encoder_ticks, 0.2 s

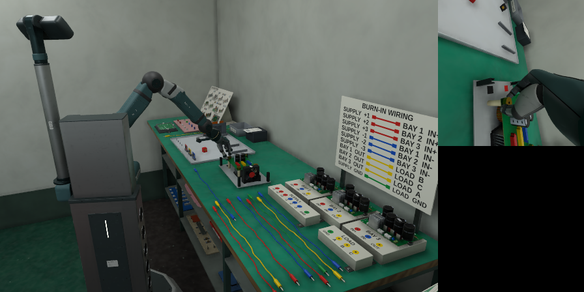R joints 63 35 105 -2 -35, 329 -548 877, -23 -31 -92, 81 -59 0, 8, tips 16 31 124, 15 63 126, 7 43 67. Torso joints 581. Base. Camera -1343 -415 1527, 94 -5 -33, -6 -100 -3
2767,2441,3248,2021,1653,8,16,31,124,15,63,126,7,43,67,581,0,0,2048

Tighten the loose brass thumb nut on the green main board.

2770,2442,3242,2032,1681,0,17,53,116,19,39,117,7,43,64,581,0,0,2048
